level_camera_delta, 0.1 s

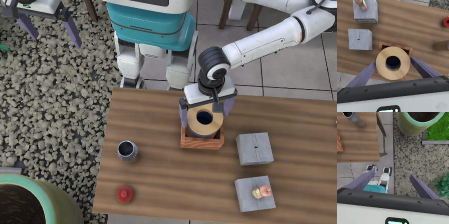R -334 634 492, 0 100 0, -97 0 23, 128. L 117 777 296, 4 99 -14, -96 0 -26, 128. Base. Camera 1770, 0 93 37, 100 0 0

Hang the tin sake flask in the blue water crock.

L500494500 B500500500
